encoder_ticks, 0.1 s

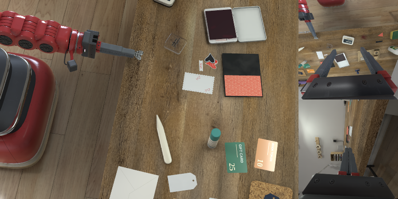R joints -1 -3 -20 23 -44 0 -85, 634 -35 792, 99 1 -15, -15 -1 -99, 0. L joints 42 37 -23 4 16 -39 10, 676 225 1051, 0 0 -100, 0 100 0, 80. Torso joints 640. Camera 791 -728 2037, -6 41 -91, 99 15 0
2038,2015,1826,2305,1542,2047,1082,0,2523,2466,1791,2090,2232,1599,2156,80,640

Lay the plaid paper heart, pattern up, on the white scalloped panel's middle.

1964,2057,1864,2337,1640,1925,1056,0,2522,2466,1791,2090,2232,1599,2156,80,640
